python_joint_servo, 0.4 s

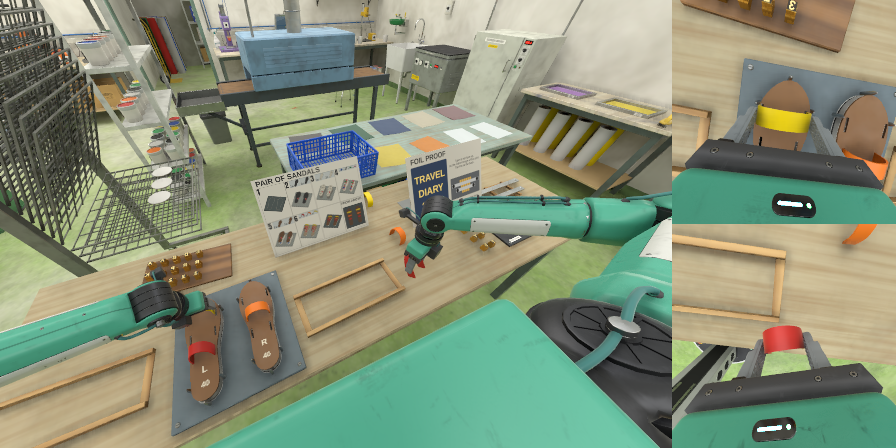R joints 65 83 -88 126 74 -73 25, 397 -411 941, 0 0 -100, 34 -94 0, 54. L joints 75 52 -107 116 -133 65 -100, 531 237 883, 34 1 -94, 3 -100 0, 78. Torso joints 731. Base. Head -23 46. Camera 129 -32 1523, 64 -27 -72, -39 -92 0
right.servo_j([1.137, 1.455, -1.544, 2.193, 1.286, -1.273, 0.430])
right.gripper.move(0.054)
left.servo_j([1.310, 0.901, -1.862, 2.030, -2.325, 1.127, -1.742])
left.gripper.move(0.078)
torso.move(0.731)
base.move(0.000, 0.000, 0.000)
head.move(-0.398, 0.799)

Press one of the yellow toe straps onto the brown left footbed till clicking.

right.gripper.move(0.045)
left.servo_j([1.293, 0.893, -1.867, 2.016, -2.343, 1.116, -1.735])
left.gripper.move(0.070)
